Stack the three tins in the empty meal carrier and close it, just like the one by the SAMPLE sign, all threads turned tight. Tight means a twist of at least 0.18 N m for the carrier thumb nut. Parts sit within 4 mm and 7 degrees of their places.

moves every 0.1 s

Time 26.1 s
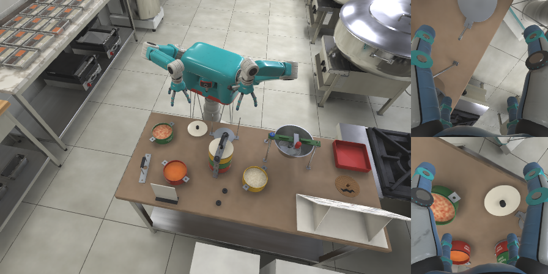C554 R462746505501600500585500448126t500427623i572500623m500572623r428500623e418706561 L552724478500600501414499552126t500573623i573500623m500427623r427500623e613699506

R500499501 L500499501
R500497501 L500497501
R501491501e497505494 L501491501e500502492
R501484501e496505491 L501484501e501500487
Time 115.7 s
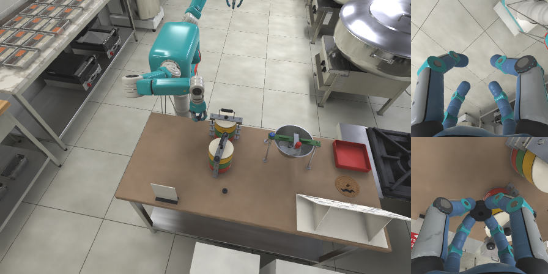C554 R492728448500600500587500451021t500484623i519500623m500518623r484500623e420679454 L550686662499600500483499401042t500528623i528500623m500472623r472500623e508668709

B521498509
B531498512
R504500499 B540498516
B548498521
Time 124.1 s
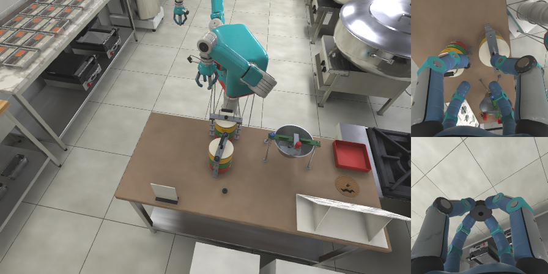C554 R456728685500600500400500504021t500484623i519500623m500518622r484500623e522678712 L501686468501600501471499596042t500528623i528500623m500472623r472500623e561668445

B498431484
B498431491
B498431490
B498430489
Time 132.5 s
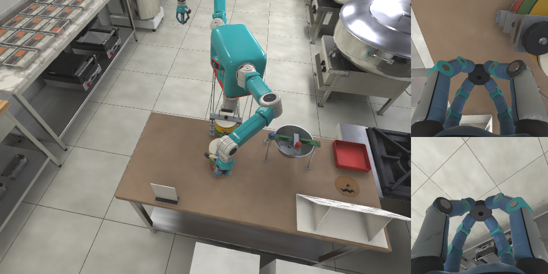C554 R460728688500600500400500508021t500484623i518500623m500518622r484500623e528678713 L521750387500600500451500587021t500517623i517500623m500482623r483500623e575691435

Ri484498492m499485493r516498492 L489455525
Ri484498492m499485493r516498492 L488457528
Ri484498492m499485493r516498492 L486461533500499500500
Ri484498492m498485493r516498492 L484466537
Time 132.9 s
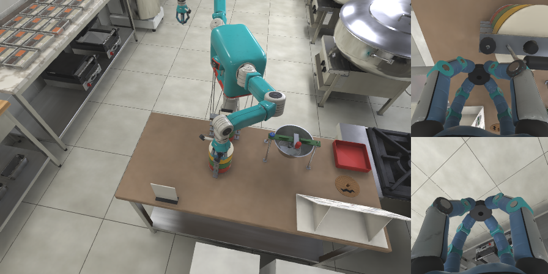C554 R460728688500600500400500508021t500484623i518500623m500518622r484500623e528678713 L516732400500600499450501587021t500517623i517500623m500482623r483500623e578689436

Ri484498492m498485493r516498492 L482474542
Ri484498492m498485493r516498492 L481482545501500501500
Ri484498492m498485493r516498492 L480490547
Ri484498492m498485493r516498492 L480498548
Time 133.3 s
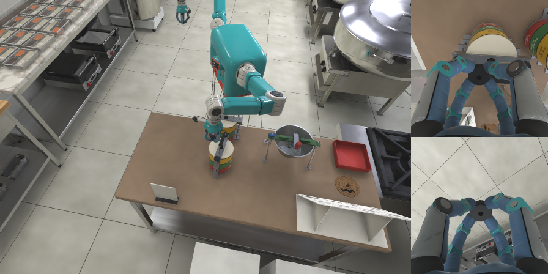C554 R460728688500600500400500508021t500484623i518500623m500518622r484500623e528678713 L508726420500600500450500587021t500517623i517500623m500482623r483500623e577688436

Ri484498492m498485493r516498492 L479502549
Ri484498492m498485493r516498492 L480503548
Ri484498492m498485493r516498492 L482502544
Ri484498492m498485493r516498492 L485502538
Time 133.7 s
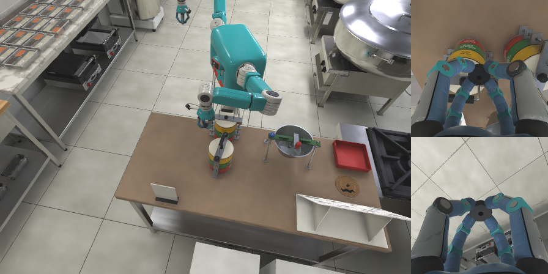C554 R460728688500600500400500508021t500484623i518500623m500518622r484500623e528678713 L500727440500600499450501587021t500517623i517500623m500482623r483500623e572687436

Ri484498492m498485493r516498492 L489501527
Ri484498492m498485493r516498492 L492501518e492495501
Ri484498492m498485493r516498492 L496500509
Ri484498492m498485493r516498492
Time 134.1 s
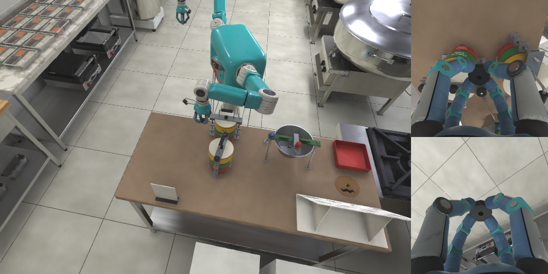C554 R460728688500600500400500508021t500484623i518500623m500518622r484500623e528679713 L497728446500600500450501587021t500517623i517500623m500482623r483500623e568685436

Ri484498492m498485493r516498492 L501499500
Ri484498492m498485493r516498492
Ri484498492m498485493r516498492
Ri484498492m498485493r516498492 B500500505
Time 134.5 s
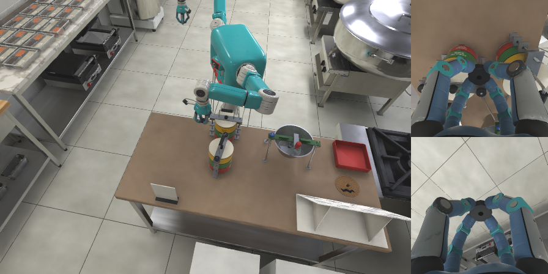C554 R460728688500600500400500508021t500484623i518500623m500518622r484500623e528679713 L497728446500600500450500587021t500517623i517500623m500482623r483500623e568685436

Ri484498492m498485493r516498492 B500500514
Ri484498492m498485493r516498492 B499500526
R501499500i484498492m498485493r516498491 L502499500 B499500537
Ri484498492m498485493r516498491 L502499500 B499501545
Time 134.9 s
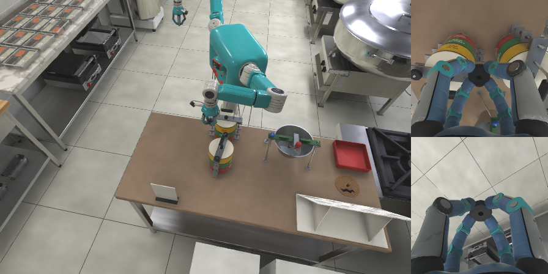C554 R452728681500600500400500500021t500484623i519500623m500518622r484500623e520679711 L508728443500600500443500582021t500517623i517500623m500482623r483500623e577685438

R499499499i484498492m498485493r516498492 B499502554
Ri484498492m498485493r516498492 L501499499 B500502562
R500499500i484498492m498485493r516498492 B500504569
Ri484498492m498485493r516498492 B499505574
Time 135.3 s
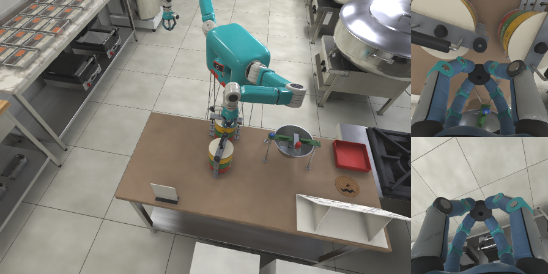C554 R434728663500600500402500482021t500484623i519500623m500518622r484500623e497679705 L533728439500600500430500571021t500517623i517500623m500482623r483500623e601685446

Ri484498492m498485493r516498492 Li485501493m500517491r515501493 B499506579
Ri484498492m498485493r516498492 B499508583
R500499499i484498492m498485493r516498492 L501499500 B499509585
Ri484498492m498485493r516498492 B499511583
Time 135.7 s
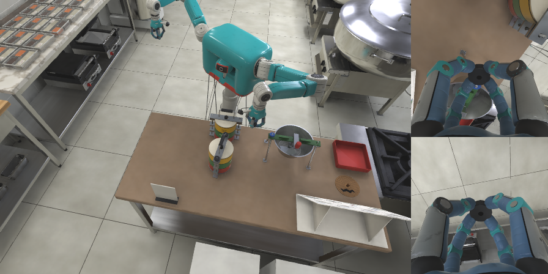C554 R417728634500600500409500460021t500484623i519500623m500518622r484500623e468679691 L566728440500600500415500552021t500517623i517500623m500482623r483500623e630685462

Ri484498492m498485493r516498492 B499513579
Ri484498492m498485493r516498492 L500499500 B499514574
Ri484498492m498485493r516498492 B498516569
Ri484498492m498485493r516498492 B498517562
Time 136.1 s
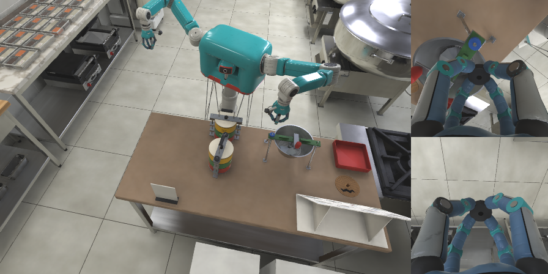C554 R407728604500600500419500441021t500484623i519500623m500518622r484500623e445679670 L595728447500600500406500533021t500517623i517500623m500482623r483500623e653685483

Ri484498492m498485493r516498492 B498519556
R501499501i484498492m498485493r516498492 L500499499 B498520546
Ri484498492m498485493r516498492 L499499499 B497521538
Ri484498492m498485493r516498492 B497523528
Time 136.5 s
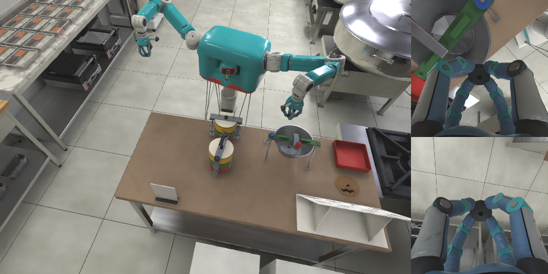C554 R405728585500600500428500430021t500484623i519500623m500518622r484500623e432679654 L611728454500600500402500520021t500517623i517500623m500482623r483500623e665685500

Ri484498492m498485493r516498492 B497524519
Ri484498492m498485493r516498492 L500499500 B497524508
R500498501i484498492m498485493r516498492 L499499500
Ri484498492m498485493r516498492
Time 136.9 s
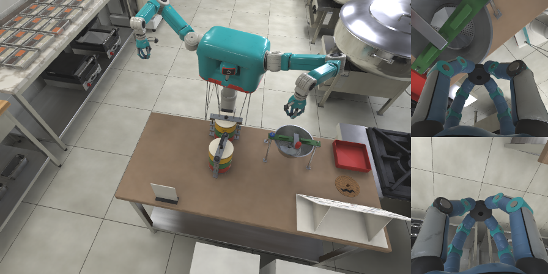C554 R404728581500600500430500429021t500484623i519500623m500518622r484500623e429679649 L614728455500600500401500517021t500517623i517500623m500482623r483500623e667685503

Ri484498492m498485493r516498492
Ri484498492m498485493r516498492
Ri484498492m498485493r516498492 L500499499
Ri484498492m498485493r516498492
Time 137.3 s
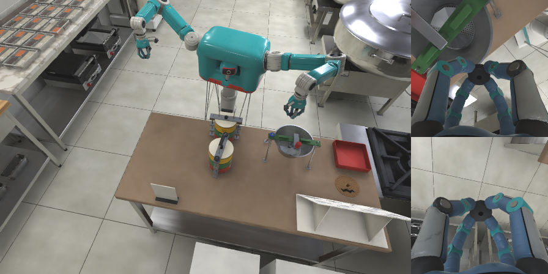C554 R404728581500600500430500429021t500484623i519500623m500518622r484500623e429679649 L614728455500600500401500517021t500517623i517500623m500482623r483500623e667685503

R500499501i484498492m498485493r516498492
Ri484498492m498485493r516498492
Ri484498492m498485493r516498492
Ri484498492m498486493r516498492 B500500500
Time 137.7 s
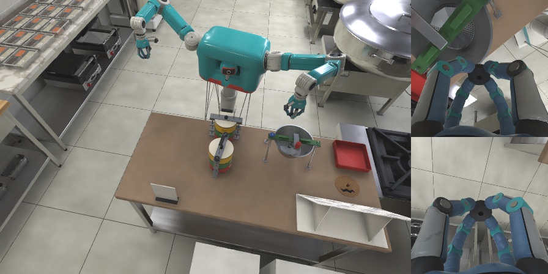C554 R404728581500600500430500429021t500484623i519500623m500518622r484500623e429679649 L614728455500600500401500517021t500517623i517500623m500482623r483500623e667685503

R504499497500499500500i484498492m498486493r516498492 L494500502500498500500
R508500490500497500500i484498492m498486493r516498492 L484503501500495500500
R517501483500493500500i484498492m498485493r516498492 L477504507500491500500
R525501477500491500500t500511495i484498492m498486493r516498492 L470505511500488501500
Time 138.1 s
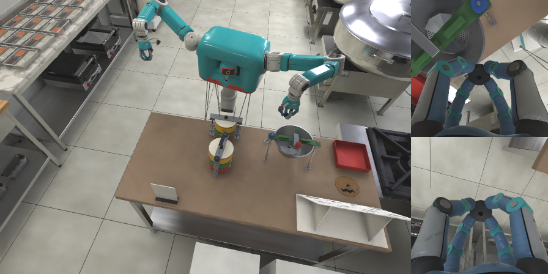C554 R409728576500600500435500424021t500484623i519500623m500518622r484500623e426679647 L606729457500600500400500507021t500517623i517500623m500482623r483500623e664684499

R530503470500489500500i484498492m498486493r516498492 L460507509500486501500
R535504464500487500500i484498492m498486493r516498492 L453509507500485500500
R538504461500486500500i484498492m498485493r516498492 L450509508500484500500
R539504462500486500500i484498491m498486493r516498491 L450509510500484501500e467488476
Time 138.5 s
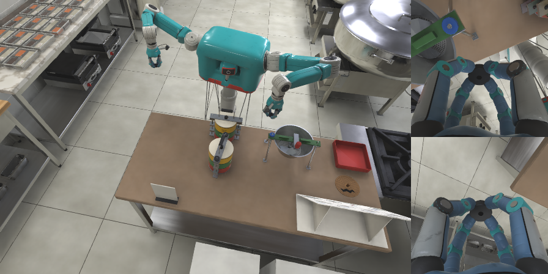C554 R424731559500600500451500413021t500484623i519500623m500518622r484500623e414686633 L586734461501600501401501484021t500517623i517500623m500482623r483500623e654681490

R540503463499486500500i484498491m498486493r516498491 L451509510499484501500
R539503463499486500500i484498492m498486493r516498492e478523436 L451508509499484501500
R539504463500486500500i484498492m498486493r516498491e486519433 L452509508500484501500
R539504462500486500500i484498492m498486493r516498491e494515432 L453509508500484501500
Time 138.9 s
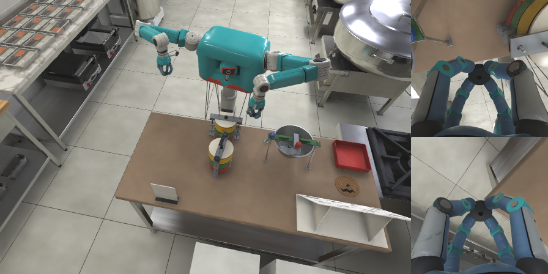C554 R442733543500600500471500404021t500484623i518500622m500518622r484500623e403696605 L564738464501600500408500461021t500517623i517500623m500482623r483500623e637676481

R539504462500485499500i484498492m498486493r516498491e502512433 L458507509500486501500
R539504462500486499500i484498492m498486493r516498491e509504438 L466505508500488501500
R540503462500486500500i484498492m498486493r516498491e515499441 L476504506500491501500
R540503462499485500500i484498492m498486493r516498492e520499444 L484502504500494501500
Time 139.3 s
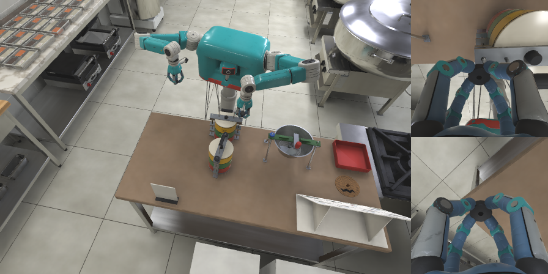C554 R459735526500600501492501400021t500484623i518500622m500518622r484500623e407698577 L551741467500600500416500446021t500517623i517500623m500482623r483500623e623675476

R541503462499485500500i484498492m498486493r516498492e524494449 L492500502
R539503462499486500500i484498492m498486493r516498492e527493453 L497499501
R539503462499486500500i484498492m498486493r516498491e530498455
R539504462500486500500i484498492m498486493r516498491
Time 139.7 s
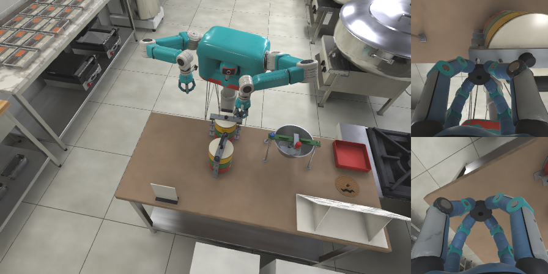C554 R476737508500600500514500401021t500484623i518500622m500518622r484500623e419697555 L549742467500600500416500445021t500517623i517500623m500482623r483500623e621675475

R539504462500486500500i485498492m498486493r516498491 Li485501493r515501493
R540503462499486500500i484498492m498486493r516498492 Li485501493r515501493
R540503462499485500500i484498492m498486493r516498492 Li485501493m500518490r515501493
R539504462499485500500t500511494i484498492m498486493r516498492 Li485501493r515501493
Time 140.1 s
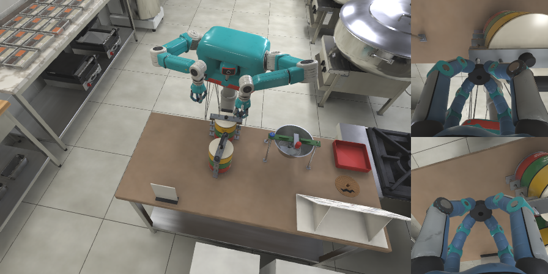C554 R493739491500600501536501407021t500484623i519500622m500518622r484500623e436698538 L549741467500600500416500445021t500517623i517500623m500482623r483500623e621675475

R537503464499486499500i484498492m498486493r516498491 Li485501493r515501493
R536503466499487499500i485498492m498486493r516498491 Li485501493r515501493
R529502473499490500500i485498492m498486493r516498491 Li485501493r515501493
R520501481499493500500i484498493m498485493r516498492 Li485501493m500517491r515501493
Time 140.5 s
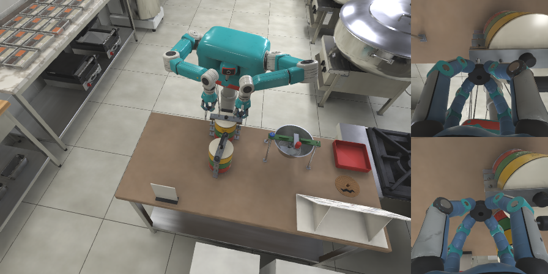C554 R506741477500600500551500414021t500484623i519500622m500518622r485500623e454699528 L549742467500600500416500445021t500517623i517500623m500482623r483500623e621675475

R513500488499495500500i484498493m498485493r516498492 Li485501493r515501493
R509499492500497500500i484498493m498485493r516498492 Li485502493r515501493
R506498496500498500500i484498492m498486493r516498492 Li485502493r515502493
Ri484498492m498485493r516498492 Li485502493r515502493
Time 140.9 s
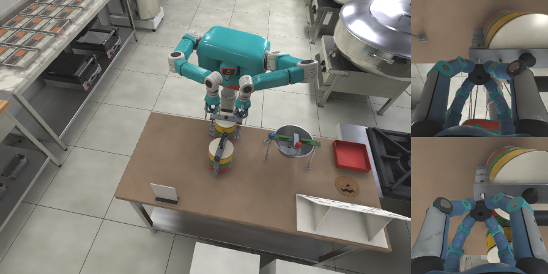C554 R510741474500600501555500417021t500484623i519500622m500518622r484500623e461699526 L549742467500600500416500445021t500517623i517500623m500482623r483500623e621675475

R500499501499500500500i484498492m498485493r516498492 Li485502493r515502493
Ri484498492m498485493r516498492 Li485502493r515502493
Ri484498492m498485493r516498492 Li485502493r515502493
Ri484498492m498485493r516498492 Li485502493r515502493
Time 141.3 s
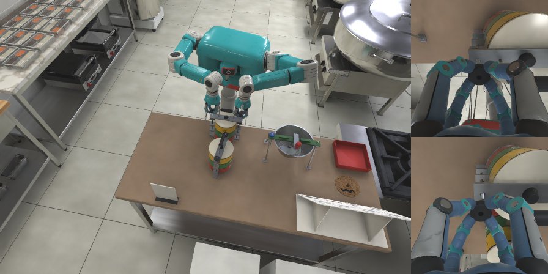C554 R510742474500600500555500416021t500484623i519500622m500518622r484500623e461699526 L549742467500600500416500445021t500517623i517500623m500482623r483500623e621675475

R501498501i484498492m498485493r516498492 Li485502493r515502493
Ri484498492m498485493r516498492 L501498502i485502493r515502493
Ri484498492m498485493r516498492 Li485502493r515502493
Ri484498492m498485493r516498492 L501498501i485502493r515502493
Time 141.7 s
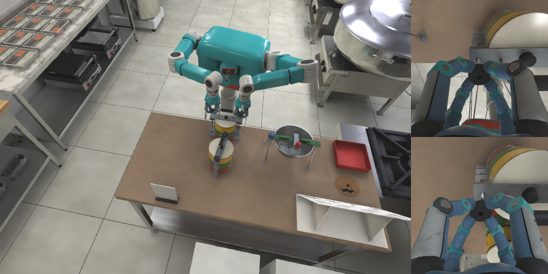C554 R510741474500600500555500416021t500484623i519500622m500518622r484500623e461699526 L550741468500600500416500445021t500517623i517500623m500482623r483500623e621675475

Ri484498492m498485493r516498492 Li485502493r515502493
Ri484498492m498485493r516498492 Li485502493r515502493
Ri484498492m498485493r516498492 L501500501i485502493r515502493
R501501502i484498492m498485493r516498492 L501502501i485502493r515502493
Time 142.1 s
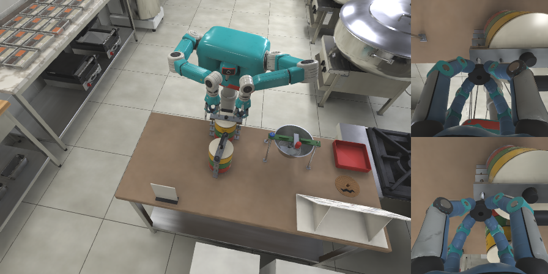C554 R510741474500600500555500416021t500484623i519500622m500518622r484500623e461699526 L550742467500600500416500445021t500517623i517500623m500482623r483500623e621675475

R502503502i484498492m498485493r516498492 L501504500i485502493r515502493
R501504502i484498492m498485493r516498492 L500504500i485502493r515502493
R501504502i484498492m498485493r516498492 L500504501i485502493r515502493
R501504501i484498492m498485493r516498492 L500504501i485502493r515502493
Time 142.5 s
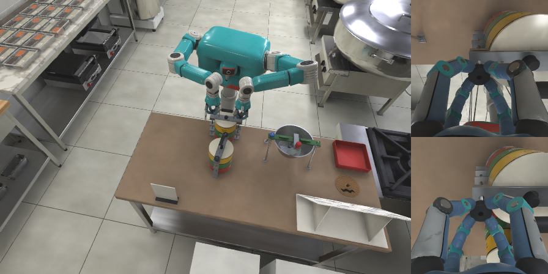C554 R510744474500600500555500416021t500484623i519500622m500518622r484500623e461700526 L550744467500600500416500445021t500517623i517500623m500482623r483500623e621676475

R501503501i484498492m498485493r516498492 L501504501i485502493r515502493
R501504501i484498492m498485493r516498492 L501504501i485502493r515502493
R501504501i484498492m498485493r516498492 L501504501i485502493r515502493
R500504501i484498492m498485493r516498492e499500500 L500504501i485502493r515502493
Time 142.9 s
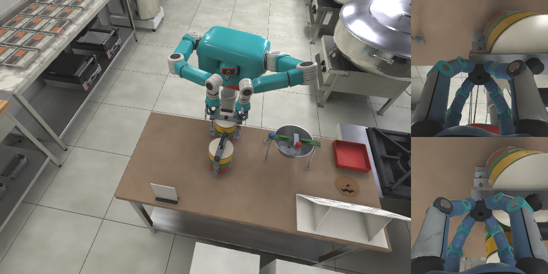C554 R510746474500600500555500416021t500484623i519500622m500518622r484500623e461702526 L550747467500600500416500445021t500517623i517500623m500482623r483500623e621677474

R500504501i484498492m498485493r516498492 L500504501i485502493r515502493
R500503501i484498492m498485493r516498492 L500504501i485502493r515502493
R501504501i484498492m498485493r516498492 L501503501i485502493r515502493
R501504501i484498492m498485493r516498492 L501501501i485502493r515502493
